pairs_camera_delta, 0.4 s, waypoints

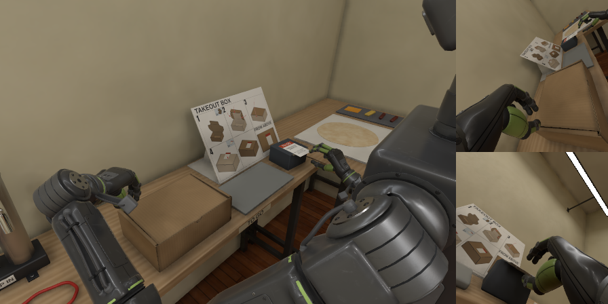R 337 18 1072, -62 -15 77, -14 -95 -29, 30, tips 15 24 125, 24 69 125, 6 69 125, -10 40 66, -21 39 60. L -239 121 667, -2 65 76, -22 74 -63, 14, tips 15 -32 125, 23 -61 125, 6 -61 125, -10 -40 66, -21 -39 60. Base. Camera 1412, 2 -87 -49

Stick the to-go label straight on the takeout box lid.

R: position x=-4 y=-1 z=+6 grip=-6 thumb thumb_x=+0 thumb_y=+7 thumb_z=+0 index index_x=+0 index_y=-4 index_z=+0 middle middle_x=+0 middle_y=-5 middle_z=+0 ring ring_x=+0 ring_y=+0 ring_z=+0 little little_x=+0 little_y=+0 little_z=+0 | L: position x=+0 y=+0 z=+0 rotation rx=+0.2 ry=-0.1 rz=+0.0 grip=-5 thumb thumb_x=+0 thumb_y=-6 thumb_z=+0 index index_x=+0 index_y=+4 index_z=+0 middle middle_x=+0 middle_y=+4 middle_z=+0 ring ring_x=+0 ring_y=+0 ring_z=+1 little little_x=+0 little_y=+0 little_z=+1 | base forward=+0 left=+0 turn_left=+0.0
